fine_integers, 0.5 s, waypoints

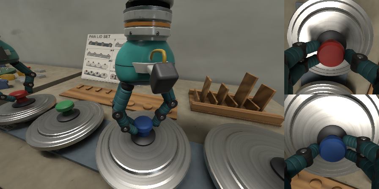R 340 77 87, -2 1 -100, -53 85 2, 32, tips 0 -25 145, 12 23 146, -12 25 147. L 331 488 86, 0 1 -100, 100 6 0, 32, tips 0 25 145, 12 -24 147, -12 -23 147. Base. Head 19 29. Camera 193 30 236, 83 29 -48, 33 -94 0
33978,7651,8665,8664,-30002,-197,3191,0,-2479,14527,1152,2324,14641,-1152,2520,14656,33127,48775,8647,-21456,-22856,-107,3160,0,2522,14506,1152,-2374,14658,-1152,-2321,14674,0,0,0,3357,5063

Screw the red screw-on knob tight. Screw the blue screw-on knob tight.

33888,7659,8570,-7655,-30239,-76,1695,0,-1276,14125,1151,1511,14326,-1152,1327,14272,33113,48698,8545,-30055,-8706,-144,1673,0,1086,14077,1152,-1189,14341,-1151,-1134,14358,1,14,0,3330,5054
